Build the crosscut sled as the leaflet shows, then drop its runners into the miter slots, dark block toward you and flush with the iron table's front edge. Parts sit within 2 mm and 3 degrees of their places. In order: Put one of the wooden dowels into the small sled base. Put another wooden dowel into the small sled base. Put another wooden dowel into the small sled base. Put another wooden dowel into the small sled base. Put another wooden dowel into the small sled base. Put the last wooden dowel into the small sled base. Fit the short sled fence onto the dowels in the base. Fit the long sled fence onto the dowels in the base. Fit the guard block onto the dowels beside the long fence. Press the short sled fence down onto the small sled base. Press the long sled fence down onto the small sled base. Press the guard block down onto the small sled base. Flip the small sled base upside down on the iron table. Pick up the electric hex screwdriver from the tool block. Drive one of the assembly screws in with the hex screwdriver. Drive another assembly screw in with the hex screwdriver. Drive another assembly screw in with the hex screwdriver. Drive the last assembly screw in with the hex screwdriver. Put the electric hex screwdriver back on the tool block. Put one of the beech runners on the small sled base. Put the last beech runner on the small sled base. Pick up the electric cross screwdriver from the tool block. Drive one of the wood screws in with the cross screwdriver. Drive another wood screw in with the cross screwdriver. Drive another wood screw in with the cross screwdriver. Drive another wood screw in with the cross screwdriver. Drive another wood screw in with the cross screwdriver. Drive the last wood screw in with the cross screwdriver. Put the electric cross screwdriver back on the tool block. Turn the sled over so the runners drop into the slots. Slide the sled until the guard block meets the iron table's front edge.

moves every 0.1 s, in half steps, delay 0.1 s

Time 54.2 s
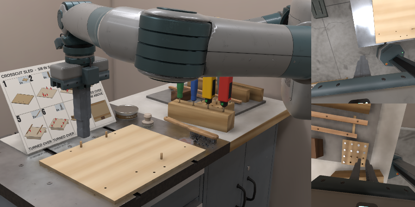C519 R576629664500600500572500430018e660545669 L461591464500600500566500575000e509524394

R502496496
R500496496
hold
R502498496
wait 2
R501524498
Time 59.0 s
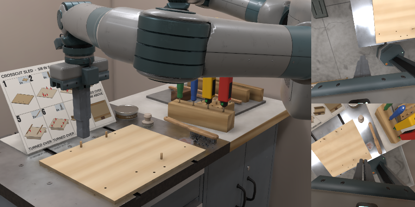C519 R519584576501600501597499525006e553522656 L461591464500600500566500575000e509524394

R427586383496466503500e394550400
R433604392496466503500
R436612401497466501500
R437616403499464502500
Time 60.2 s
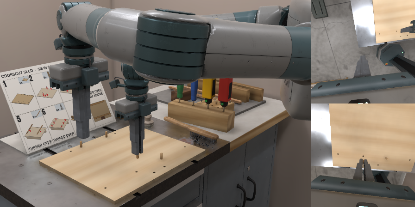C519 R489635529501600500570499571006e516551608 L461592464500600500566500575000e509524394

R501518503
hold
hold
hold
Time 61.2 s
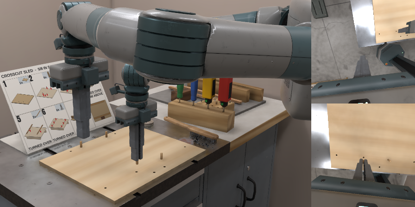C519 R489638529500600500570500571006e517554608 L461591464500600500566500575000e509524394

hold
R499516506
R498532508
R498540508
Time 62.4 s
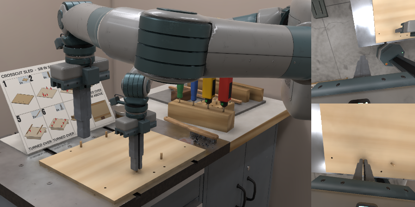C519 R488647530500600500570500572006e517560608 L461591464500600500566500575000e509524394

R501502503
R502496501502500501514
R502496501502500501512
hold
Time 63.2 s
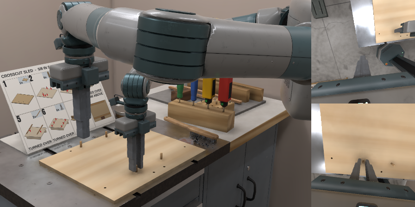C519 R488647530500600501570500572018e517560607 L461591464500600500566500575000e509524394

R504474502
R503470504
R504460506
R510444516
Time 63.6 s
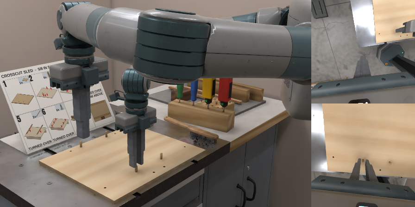C519 R488643530500600500570500571018e517558608 L461591464500600500566500575000e509524394

R527422540e513452549
R544404569e525436575
R555392590e539430596
R561388598e547428598
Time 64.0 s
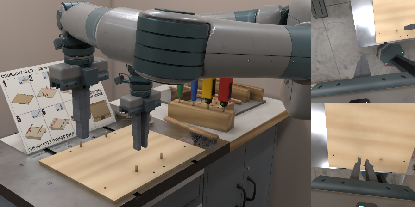C519 R493630538499600500570500571018e519550615 L461592464500600500566500575000e509524394

R560386599e556430598 Le496504504
R561388598e563432597
R559388597e570436593
R561390598e575438587
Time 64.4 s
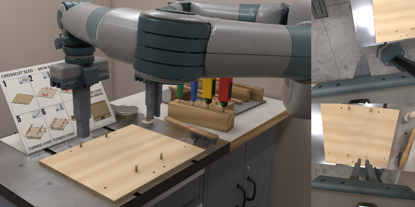C519 R503610554499600500570501571018e528538633 L461591464500600500566500575000e509524393

R563394601e584444587
R567404608e597450591
R573424617e612466594
R577446626e625484594
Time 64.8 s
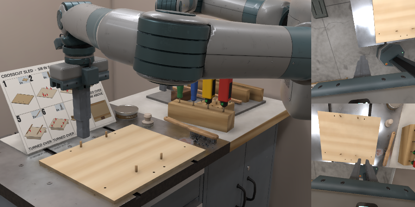C519 R513593572499600500570501571018e543527649 L461591464500600500566500575000e509524393

R581470633e638504594
R582486635e650514589
R584496636
R585498634
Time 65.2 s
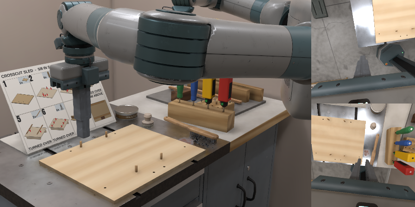C519 R526588595499600500570501572018e567526666 L461591464500600500566500575000e509524393

R585498634
R583498633501500498500
R584500636
R582500635
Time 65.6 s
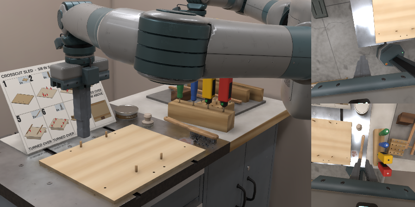C519 R540587618499600499570501572018e597531677 L461591464500600500566500575000e509524394

R582500635
R583502633
R582516631
R578538625e625532478 Le498500504
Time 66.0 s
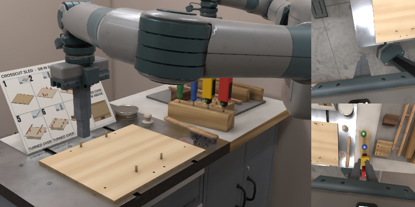C519 R554588642500600499570501572018e627537678 L461591464500600500566500575000e509524394

R569572608
R557602591
R545624574
R537632564e547506483
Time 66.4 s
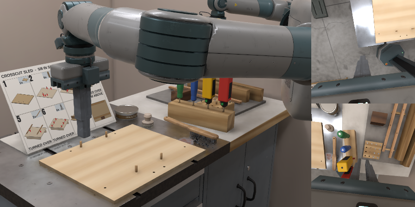C519 R566601660500600499570501572018e648542674 L461591464500600500566500575000e509524394

R529624548e530508488
R522610536
R514586521
R507564508
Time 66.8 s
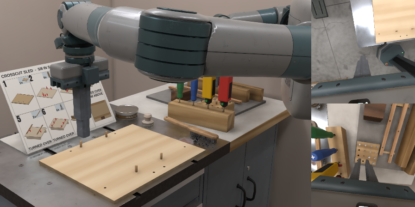C519 R570622669500600499570500572018e655543672 L461591464500600500566500575000e509524394

R502534501
hold
hold
hold
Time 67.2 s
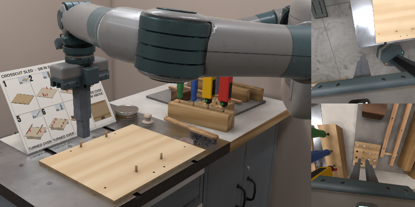C519 R571629670500600500570500572018e654543672 L461591464500600500566500575000e509524394

hold
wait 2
R500498496
R499498493
hold
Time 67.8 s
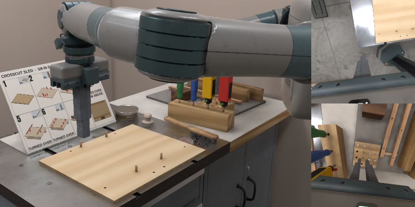C519 R571629670500600500570500572018e654543672 L461591464500600500566500575000e509524394

hold
hold
R501522498
R502548496
R502564496
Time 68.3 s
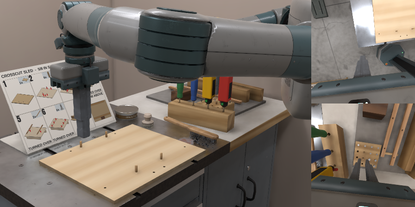C519 R570629669500600500570500572018e654543672 L461591464500600500566500575000e509524394

R502558496
R501536498
hold
hold
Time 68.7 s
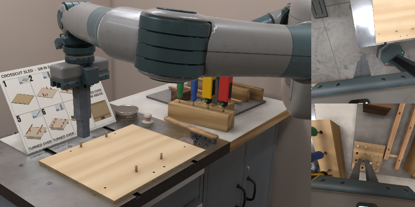C519 R570640669500600500570500572018e650542673 L461591464500600500566500575000e509524394

R502498496500500500492
hold
hold
hold
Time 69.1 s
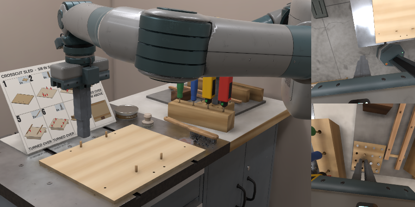C519 R570640669500600500570500572009e650542673 L461591464500600500566500575000e509524394

R503496499500500500490
hold
hold
R501498498
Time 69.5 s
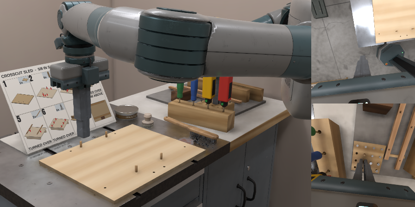C519 R571640669500600500570500572006e650542673 L461591464500600500566500575000e509524394

hold
hold
hold
R502484496e505506498
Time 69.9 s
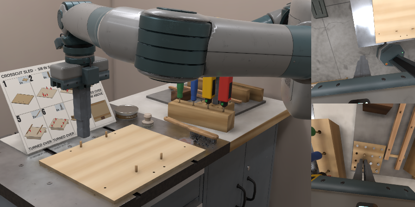C519 R570640669500600500570500572006e650542673 L461591464500600500566500575000e509524394

R502472496
R501462498
R501458498
R501450498
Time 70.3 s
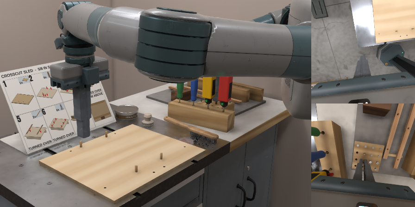C519 R570636669500600500570500572006e651543673 L461591464500600500566500575000e509524394

R501436498
R501402498e516504495
R502372496e516508495
R504350497500500500500
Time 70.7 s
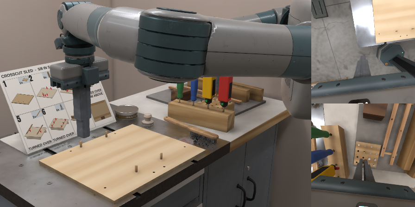C519 R570623669500600500570500572006e654543672 L461591464500600500566500575000e509524394

R503344495
R495346479
R483358458
R465392422
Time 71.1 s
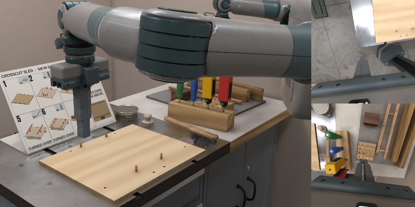C519 R570597667499600500570501572006e655543671 L461591464500600500566500575000e509524394

R450432390
R440466365
R436486356
R438496352
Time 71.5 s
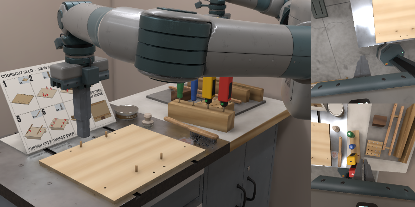C519 R561585649500600501570499572006e642539676 L461591464500600500566500575000e509524394

R438500352
R436500351e336470505
R436500351e325462492
R436498351
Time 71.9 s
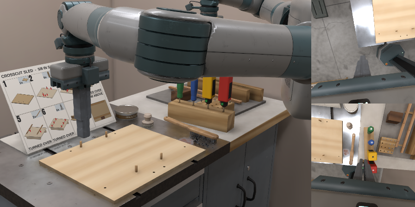C519 R550585625500600501570499572006e617535679 L461591464500600500566500575000e509524394

R436498351
R436498351
R436502351
R437516354
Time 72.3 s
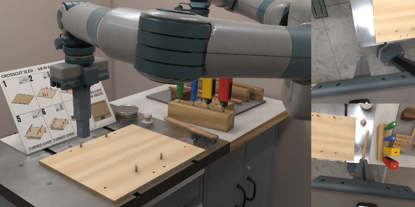C519 R539585600500600501570499572006e585528673 L461591464500600500566500575000e509524394

R440532358e331492408
R444556367e348512406
R448578376e367530408
R452596386
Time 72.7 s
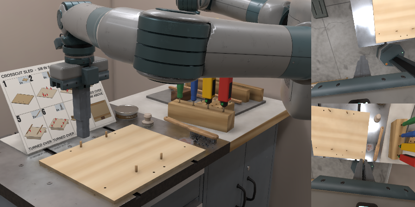C519 R528591576501600501570499572006e555526659 L461591464500600500566500575000e509524394

R454608392
R456612397
R456612397
R456612397
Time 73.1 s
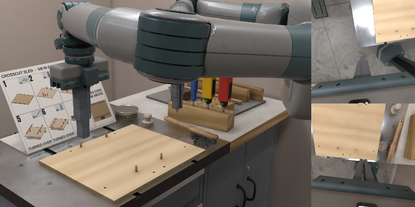C519 R520610558501600501570499572006e536536642 L461591464500600500566500575000e509524394

R456610400e436576401
R464604415e451566415
R472594436e468560435
R485578463
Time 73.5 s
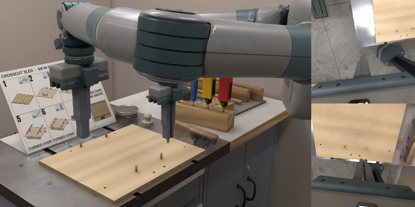C519 R512628541501600501570499572006e524548626 L461592464500600500566500575000e509524394

R495560484
R501536498
hold
hold
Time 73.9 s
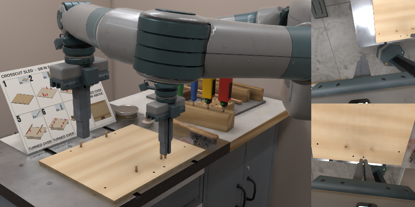C519 R511638538500600500570500572006e522556621 L461591464500600500566500575000e509524394

hold
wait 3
R505500503
hold
hold
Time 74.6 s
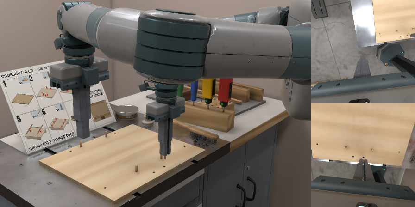C519 R511638538500600500570500572006e523557621 L461591464500600500566500575000e509524394

hold
R500516504
R496532507
R498538508
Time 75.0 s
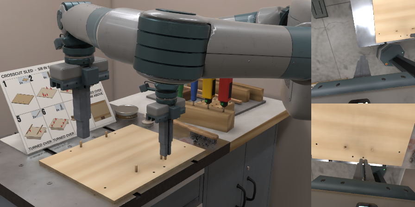C519 R511640538500600500570500572006e523557621 L461591464500600500566500575000e509524394

R498532504
R502526501
R502522501
R502518501
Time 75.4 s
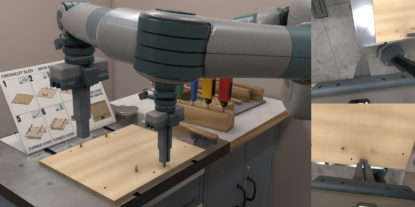C519 R511646539500600500570500572006e524561621 L461591464500600500566500575000e509524394

R504514502
R504512502
hold
hold
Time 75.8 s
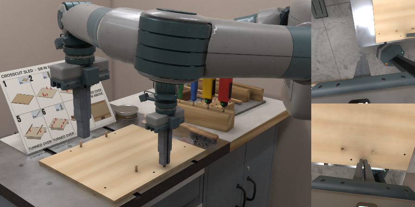C519 R511647539500600500570500572006e524563621 L461591464500600500566500575000e509524394

hold
hold
hold
R502504501
hold
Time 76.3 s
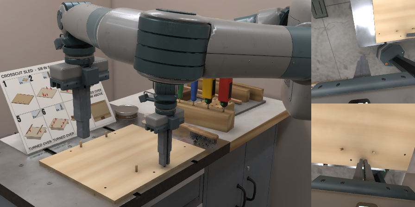C519 R511648539500600500570500572006e524563621 L461591464500600500566500575000e509524394

R502500501
R502494501500500500514
R502492501500500500512
hold
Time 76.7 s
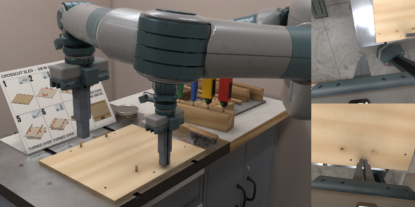C519 R511648539500600500570500572018e524563621 L461591464500600500566500575000e509524394

hold
hold
R502490501
R502482501
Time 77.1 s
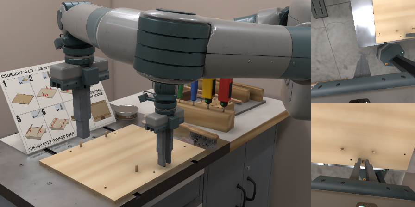C519 R511647539500600500570500572018e524563621 L461591464500600500566500575000e509524393

R502474501
R503470504
R504458509e498468508
R510442521
